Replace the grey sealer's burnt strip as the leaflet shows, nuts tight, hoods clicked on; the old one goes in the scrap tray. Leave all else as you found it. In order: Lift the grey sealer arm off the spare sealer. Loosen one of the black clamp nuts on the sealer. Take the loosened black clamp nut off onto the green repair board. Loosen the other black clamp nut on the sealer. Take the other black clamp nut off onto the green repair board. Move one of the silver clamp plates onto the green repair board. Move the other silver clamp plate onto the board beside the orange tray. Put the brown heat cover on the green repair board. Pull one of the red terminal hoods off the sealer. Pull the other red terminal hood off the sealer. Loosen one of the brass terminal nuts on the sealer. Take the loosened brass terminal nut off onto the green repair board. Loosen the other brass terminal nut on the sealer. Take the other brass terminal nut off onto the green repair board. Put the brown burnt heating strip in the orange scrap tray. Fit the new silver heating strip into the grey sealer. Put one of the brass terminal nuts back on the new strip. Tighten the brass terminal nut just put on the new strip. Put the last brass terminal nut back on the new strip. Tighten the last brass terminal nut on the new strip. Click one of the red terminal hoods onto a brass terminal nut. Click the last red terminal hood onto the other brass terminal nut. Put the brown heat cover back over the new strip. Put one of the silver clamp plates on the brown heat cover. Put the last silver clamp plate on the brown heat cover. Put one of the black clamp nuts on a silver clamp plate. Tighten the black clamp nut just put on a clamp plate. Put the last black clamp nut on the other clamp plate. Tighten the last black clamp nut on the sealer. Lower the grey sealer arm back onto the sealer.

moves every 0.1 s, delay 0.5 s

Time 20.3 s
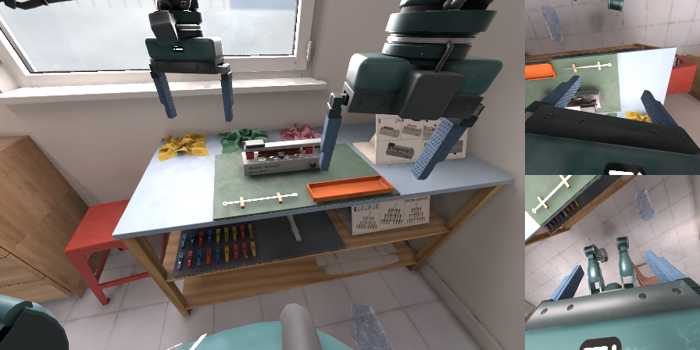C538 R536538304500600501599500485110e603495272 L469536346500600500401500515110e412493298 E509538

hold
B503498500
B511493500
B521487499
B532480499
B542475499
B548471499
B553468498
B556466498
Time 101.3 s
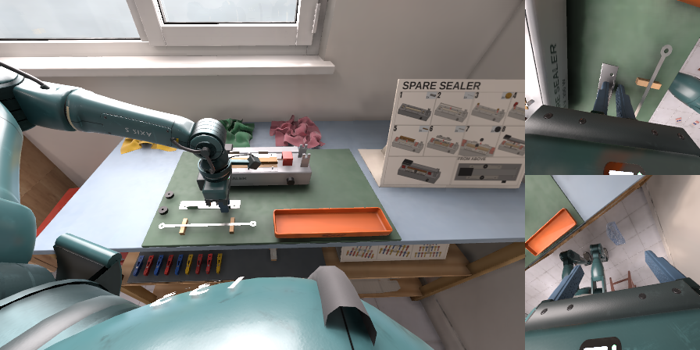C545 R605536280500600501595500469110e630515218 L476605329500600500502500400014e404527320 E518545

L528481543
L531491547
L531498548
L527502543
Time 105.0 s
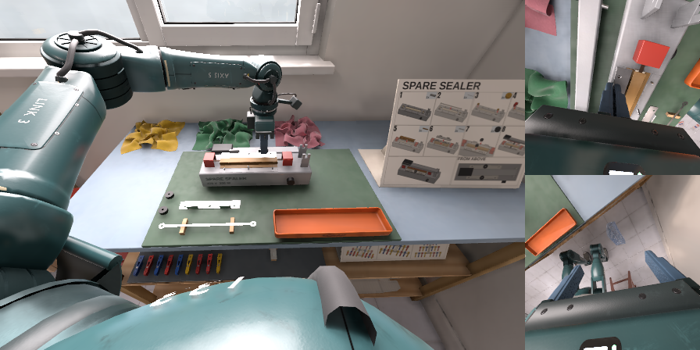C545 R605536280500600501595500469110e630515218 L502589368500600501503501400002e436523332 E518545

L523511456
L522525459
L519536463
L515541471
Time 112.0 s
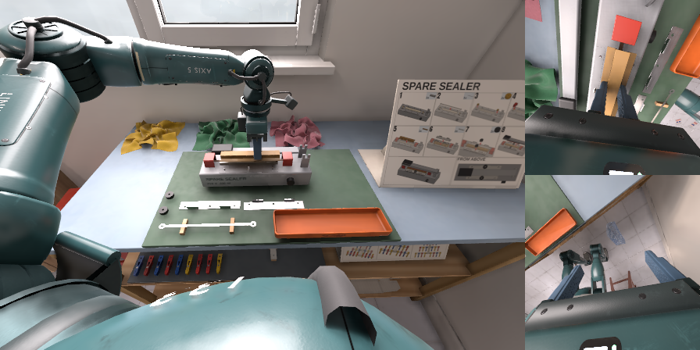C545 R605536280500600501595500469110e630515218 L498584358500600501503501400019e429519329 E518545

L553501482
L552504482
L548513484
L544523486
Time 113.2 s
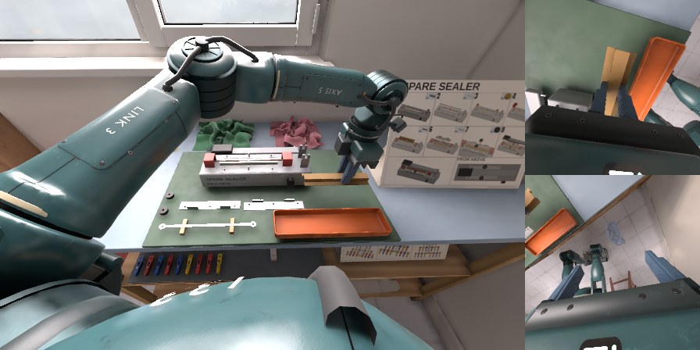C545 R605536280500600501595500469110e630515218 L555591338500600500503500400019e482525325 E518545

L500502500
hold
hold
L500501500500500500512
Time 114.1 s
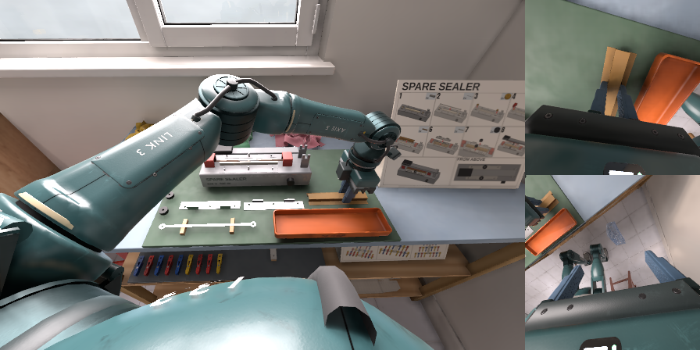C545 R605536280500600501595500469110e630515218 L559607337500600500503500400019e487534323 E518545

L499485500
L498475501
L492465504500500500515
L484458509e483472504
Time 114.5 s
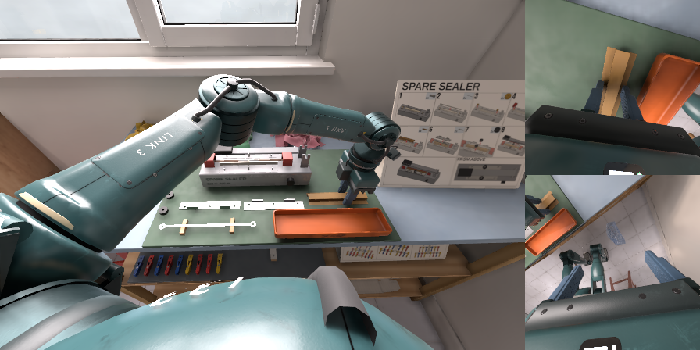C545 R605536280500600501595500469110e630515218 L559607337500600500503500400031e487534323 E518545

L475456514
L467459518
L460467521
L455480524
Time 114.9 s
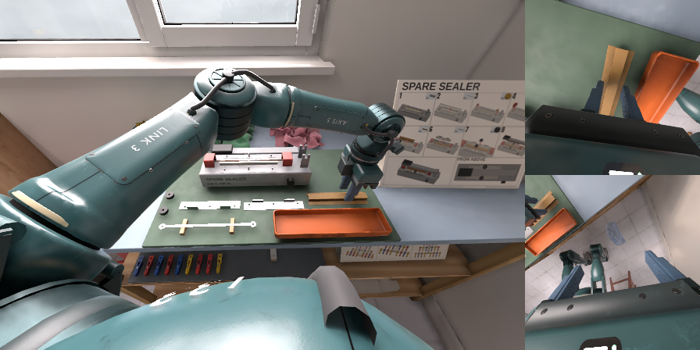C545 R605536280500600501595500469110e630515218 L559601337500600500503500400031e486531323 E518545

L452492527
L450500528
L456506524
L466511519
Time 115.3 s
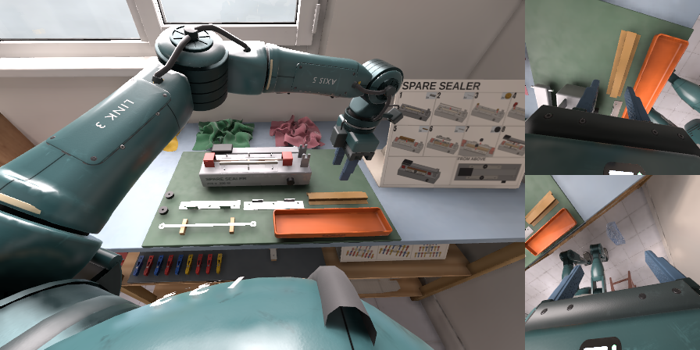C545 R604536280500600501595500469110e630515218 L549583342500600501503501400046e475519326 E518545

L479513512
L491510505
L498505501
hold
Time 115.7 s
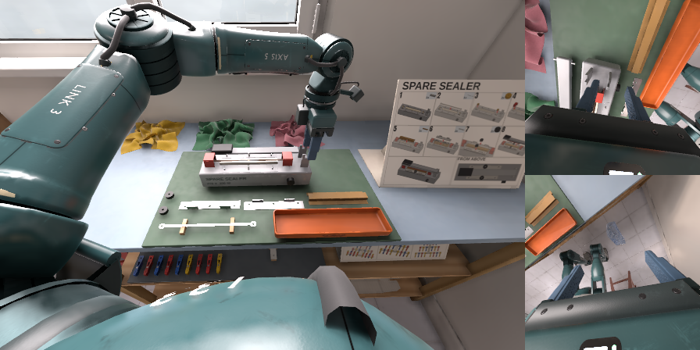C545 R605536280500600501595500469110e630515218 L529578354500600501503501400046e457517330 E518545

hold
hold
L500500500
hold
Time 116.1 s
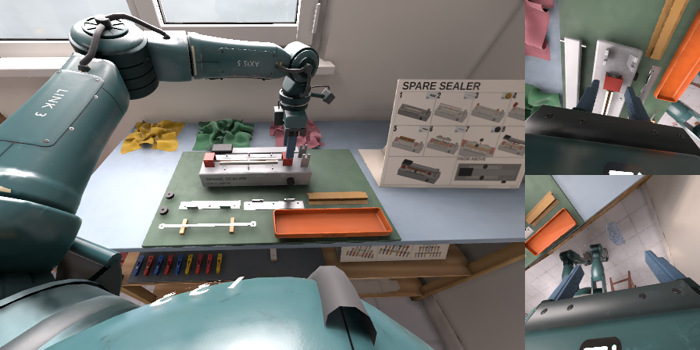C545 R605536280500600501595500469110e630515218 L519582359500600500503500400046e449519331 E518545

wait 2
L500504500
L500508500
L500513499
L500514499500501500500
L500512500
L500507500
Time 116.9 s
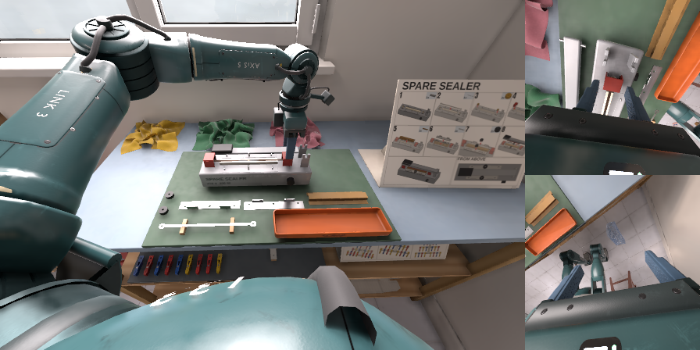C545 R605536280500600501595500469110e630515218 L519583359500600501503501400046e449519331 E518545

hold
hold
L500500500500500500460
L500500500500500500460
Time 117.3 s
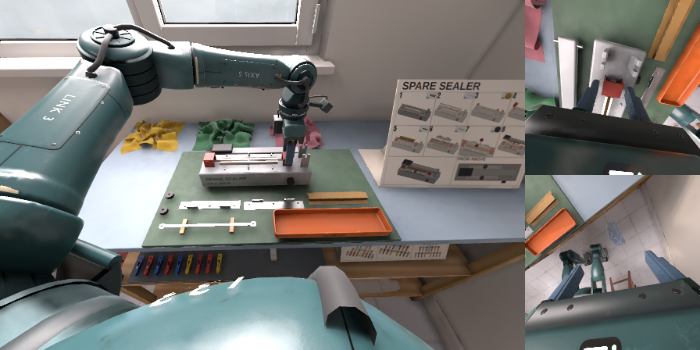C545 R605536280500600501595500469110e630515218 L519588359500600500502500400046e449521332 E518545

L500500500500500500460
L500500500500500500465
hold
hold
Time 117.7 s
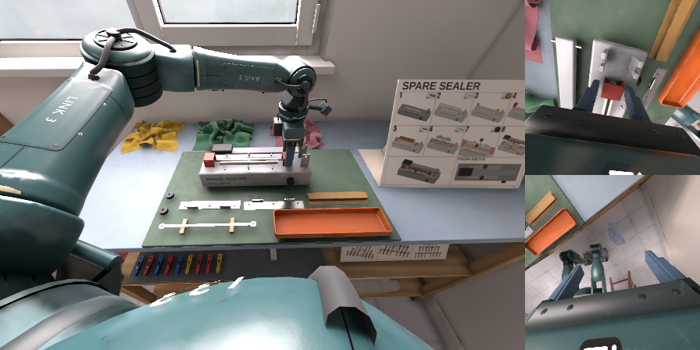C545 R605536280500600501595500469110e630515218 L519589359500600500502500400046e449522332 E518545

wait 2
L500497500
L500494500
L500490500
L498486500
L490480501e490487497
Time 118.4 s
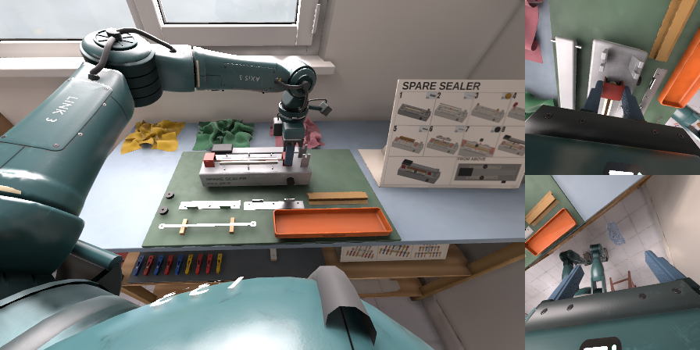C545 R605536280500600501595500469110e630515218 L519589359500600500502500400033e449522332 E518545

L480475502
L468471504
L458471505
L449477506
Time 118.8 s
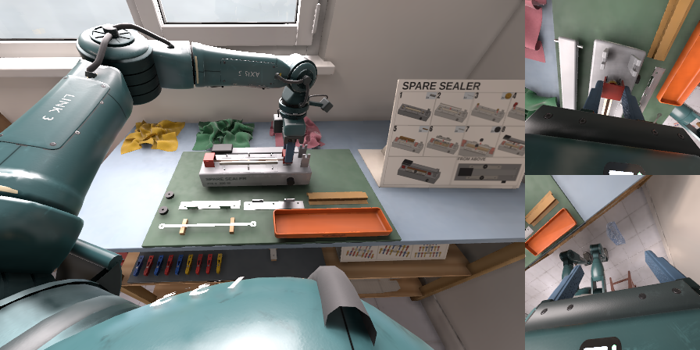C545 R605536280500600501595500469110e630515218 L519586359500600500502500400033e449521332 E518545

L443486507
L441495507
L439499507e455504484
L440502507e458505482
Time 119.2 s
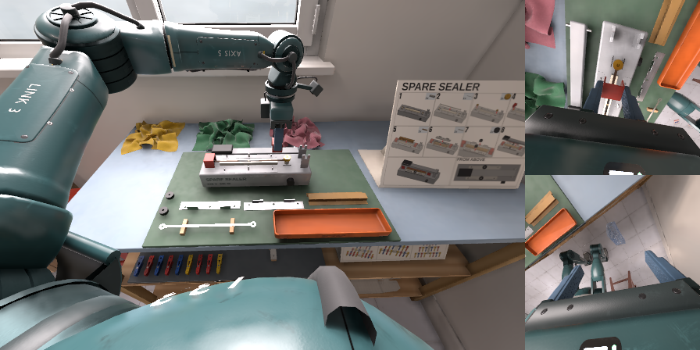C545 R605536280500600501595500469110e630515218 L509576360500600501502501400033e441516330 E518545

L442505508
L447516507
L452528506
L460538505
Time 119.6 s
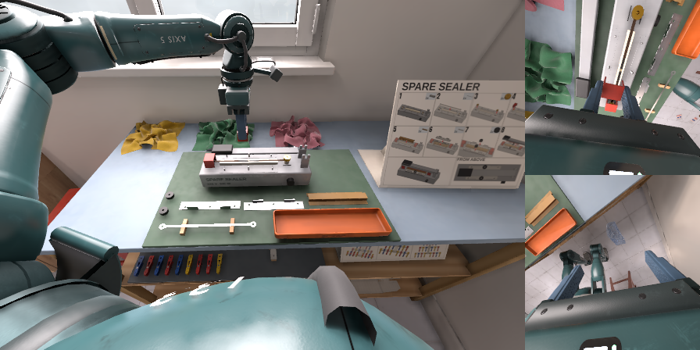C545 R605536280500600501595500469110e630515218 L485571363500600501502501400033e422515326 E518545

L468543504
L477547503
L487546502e495512498
L495538501
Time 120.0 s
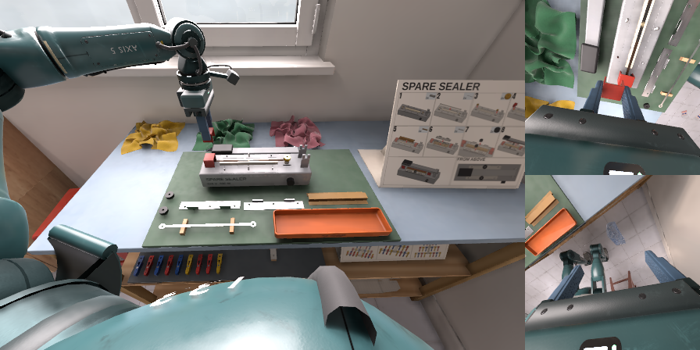C545 R605536280500600501595500469110e630515218 L461575366500600500502500400033e405519318 E518545

L499529500
L500518500
L500510500
hold
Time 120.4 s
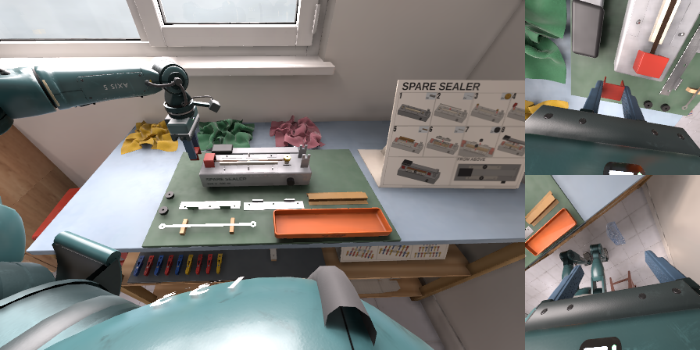C545 R605536280500600501595500469110e630515218 L449594368500600500502500400033e397528314 E518545

hold
hold
L500500500
hold
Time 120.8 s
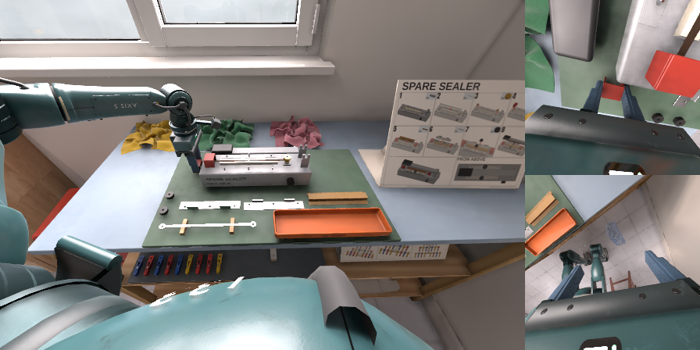C545 R605536280500600501595500469110e630515218 L448604368500600501502501400033e397531315 E518545

hold
hold
L500500500500500500513
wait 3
L500499500
L500496500
